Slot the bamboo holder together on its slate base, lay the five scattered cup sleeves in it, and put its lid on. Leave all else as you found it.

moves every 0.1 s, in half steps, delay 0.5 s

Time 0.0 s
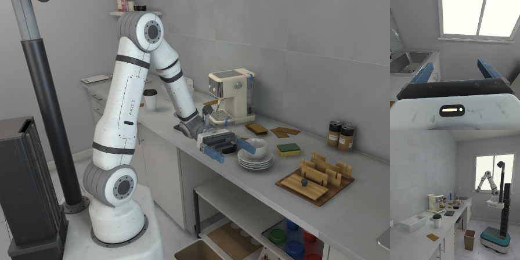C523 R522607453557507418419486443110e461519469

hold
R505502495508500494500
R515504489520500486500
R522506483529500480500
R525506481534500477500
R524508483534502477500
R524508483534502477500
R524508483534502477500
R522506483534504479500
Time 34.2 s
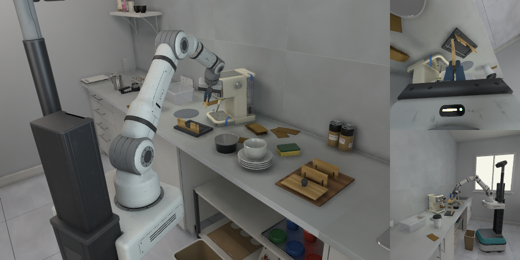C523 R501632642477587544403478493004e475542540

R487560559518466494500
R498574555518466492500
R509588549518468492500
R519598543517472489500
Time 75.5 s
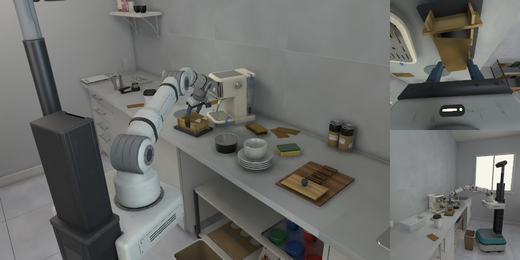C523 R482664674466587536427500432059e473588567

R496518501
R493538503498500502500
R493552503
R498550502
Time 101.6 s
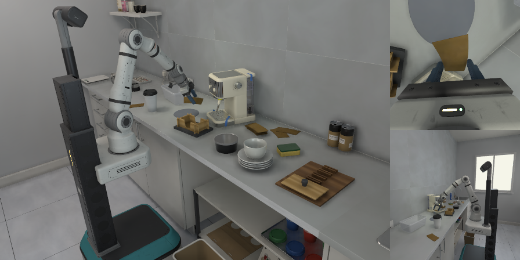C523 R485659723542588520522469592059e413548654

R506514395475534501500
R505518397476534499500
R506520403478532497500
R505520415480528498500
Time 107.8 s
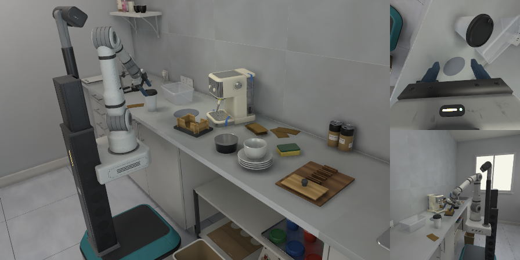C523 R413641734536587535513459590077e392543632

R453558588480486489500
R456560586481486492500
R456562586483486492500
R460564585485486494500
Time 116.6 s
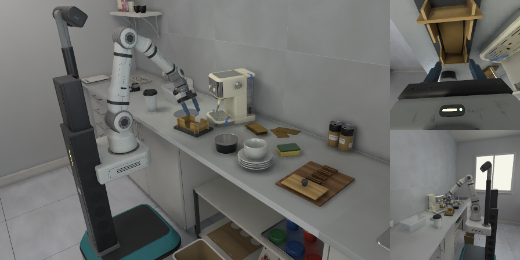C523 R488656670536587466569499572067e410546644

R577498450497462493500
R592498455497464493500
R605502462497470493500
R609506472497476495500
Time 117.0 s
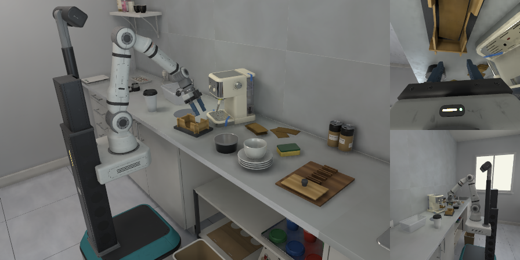C523 R498657661543587477548499588048e410545639

R613510483497482495500
R613512489499488496500
R614516495498490498500
R613516497498492498500
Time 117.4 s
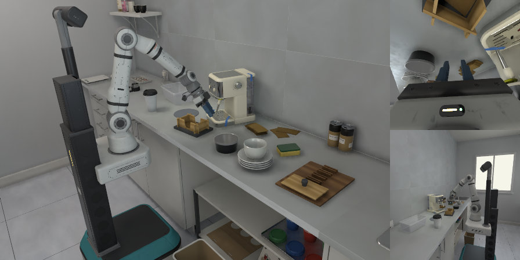C523 R516657651551585488525498597028e417546637

R613518499498492498500
R613518499501494496500
R613520501501494496500
R613520501500494498500
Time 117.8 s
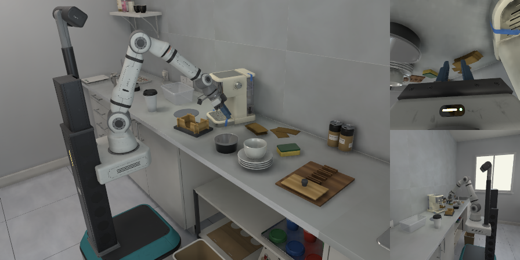C523 R539660648553584493515499599028e434553638

R612522503498494498500
R612522505
R610522504500496498500
R612520505500496498500
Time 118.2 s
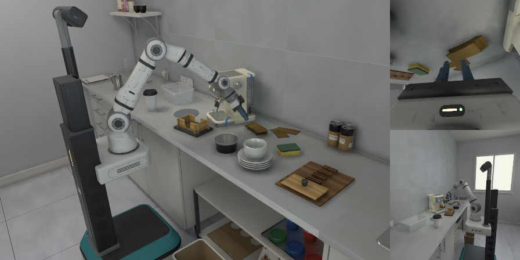C523 R562664648555583495509499600028e451563638

R612522505500496498500
R609522506500496498500
R597520506
R585516507500498498500
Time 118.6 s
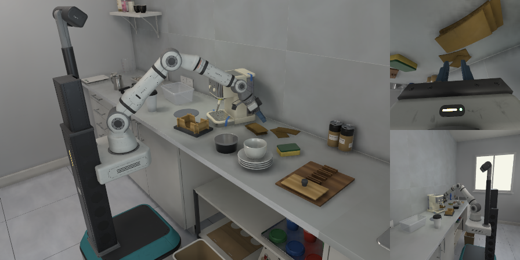C523 R584668648556583496506500600028e468578639

R556512507
hold
hold
R500496502500500498500
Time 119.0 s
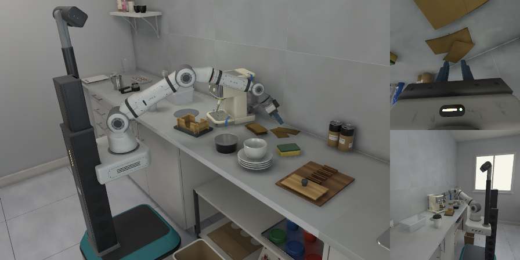C523 R606672648556583498503500600028e483601639

R502502502
R503520503501500504500
R505542503502498509500
R505556503502498509500
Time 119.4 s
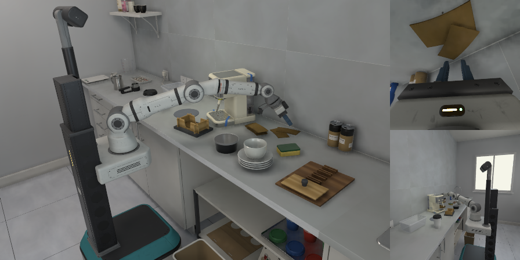C523 R613674649557582498503500600028e488615640

R504546501
R500524500500500502500
hold
hold
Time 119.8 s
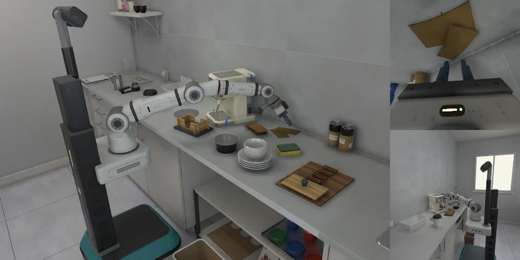C523 R614678649555584499502500600028e490622640

hold
R502504474500486500500
R504504448500474500500
R503504431500468500500
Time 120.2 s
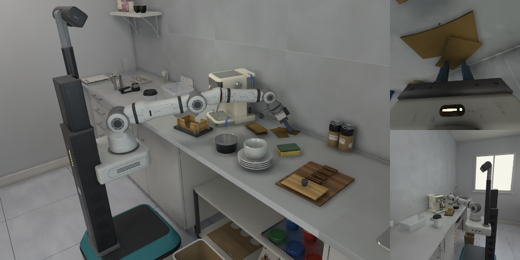C523 R614684649553585499502500600028e491631640

R496504444500468500500
R489504457500472500500
R482504463500474500500
R475504474498476502500
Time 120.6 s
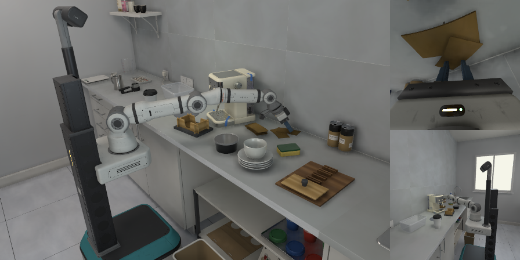C523 R615684645553585504493500600028e491629636

R469504483498478502500
R462504495500482502500
R458504503500484502500
R470506505
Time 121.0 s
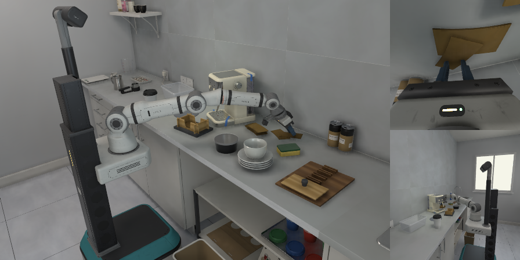C523 R613684635551585516471499596028e490624628

R485506503
hold
hold
hold
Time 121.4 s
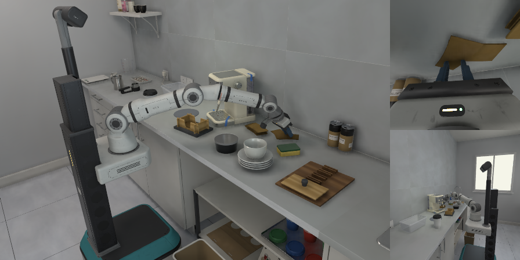C523 R606684634548585522460500592028e487612625

R498482502500502502500
R498464500500508502540
R500460500500520502540
R498478500499530504540
R500490500499534506537
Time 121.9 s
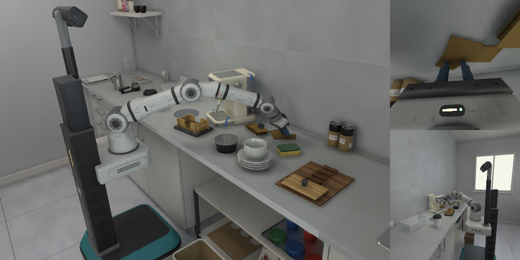C523 R605684634548585522460500591028e486609625

R500490498499534504500
R500490498500534502500
R500492498500534502500
R498492498500534500500
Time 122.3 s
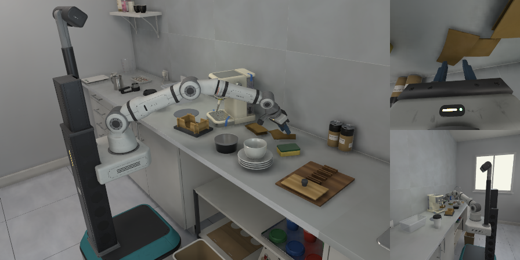C523 R605678634549586517468499595045e485605627

R498492498498532500500
R498492500498522498500
hold
hold
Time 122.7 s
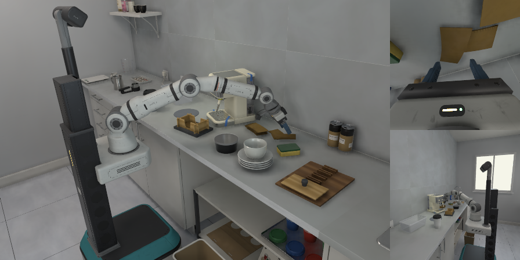C523 R605676634549587505492499600078e485604630

hold
R501524496499502504500
R502546492501504504500
R502554492501504504500
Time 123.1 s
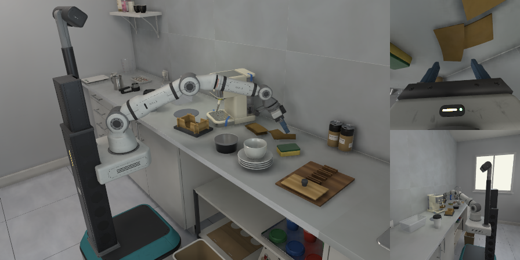C523 R605675633550586495510500599078e484603633

R501536496
hold
R500506500
hold
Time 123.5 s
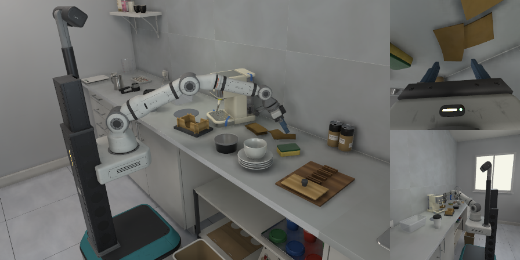C523 R605678633549587494511501599078e485607633

R500500500500500500479
hold
hold
hold
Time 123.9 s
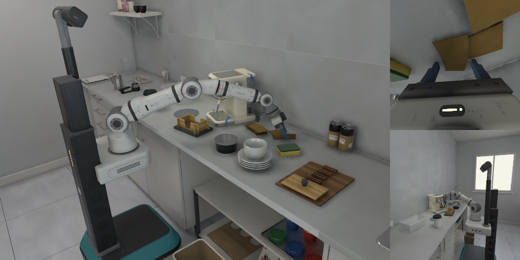C523 R605684632548588494513500599078e486609632

hold
hold
hold
hold
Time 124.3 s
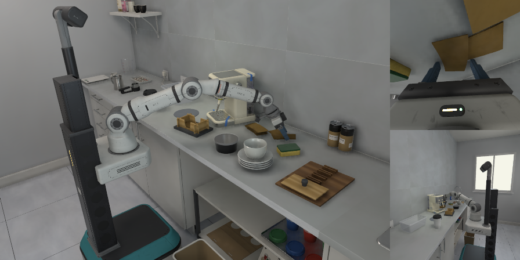C523 R605685632548588494513500599064e486609632

R498468500
R492438500
R463424502500502498500
R427436504503506497500
R400446506503508495500
R390456508503510495500
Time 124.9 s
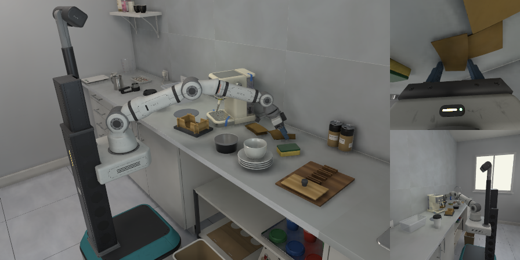C523 R605681632548588494513500599059e486608632

R387466509503510497500
R387468511503510497500
R384470513504512499500
R383474517504514499500
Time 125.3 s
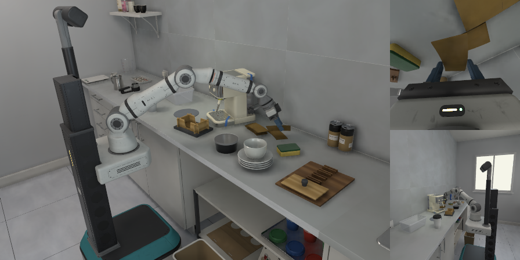C523 R593669633550586493516498599059e475587633

R384478521504514499500
R385482527504516501500
R384488531505520503500
R387496536505522505500
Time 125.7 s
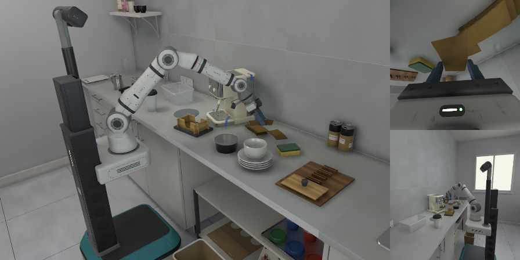C523 R569662635552585491523496597059e457567634

R388500540507524506500
R389504545507526506500
R388508548505526507500
R388512550502526509500
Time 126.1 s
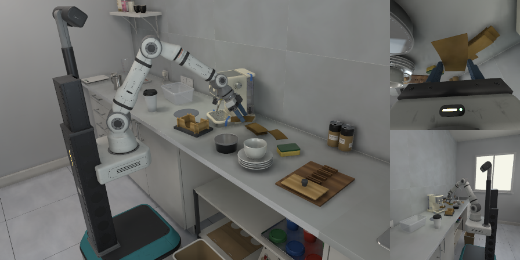C523 R543658641551585488536492593059e439555636

R390512551500526508500
R392514551498524508500
R392516551494522509500
R395520554490520510500
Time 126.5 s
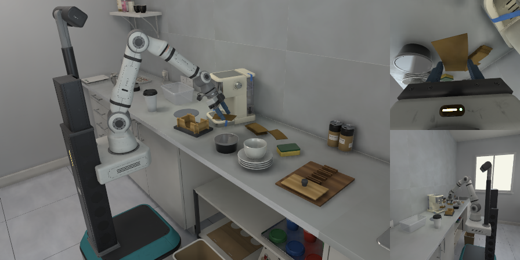C523 R523658649546587483550490586059e424549638

R410520562488520506500
R429516562489520502500
R458510542
R484504517498506500500
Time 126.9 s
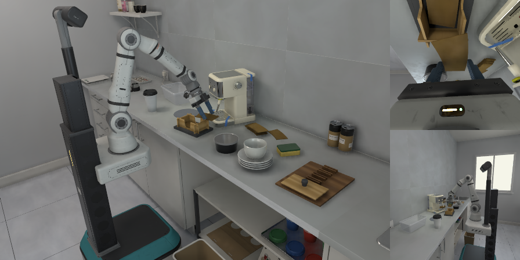C523 R498661660538588473565496576059e415546641

hold
hold
hold
hold
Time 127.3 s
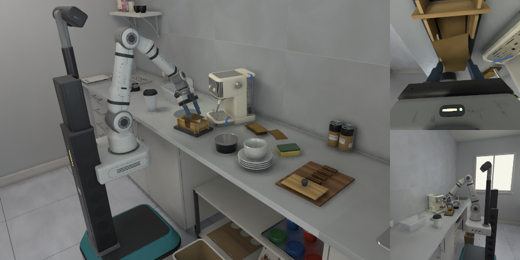C523 R485663670534587464572500569059e413547647

R502518500500502502500
R503536503
R503546503
R500544500
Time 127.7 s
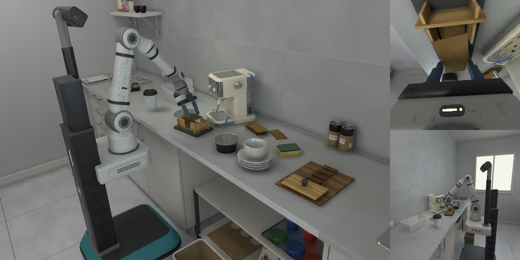C523 R485663670534587463573500568059e414547647

R500544500
R500542500
R502526500
hold
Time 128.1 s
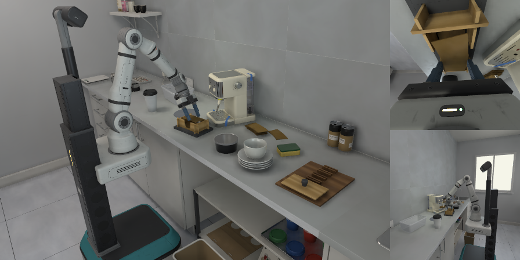C523 R486670670533587463574501568059e418549651

hold
R500504500500500502508
hold
hold
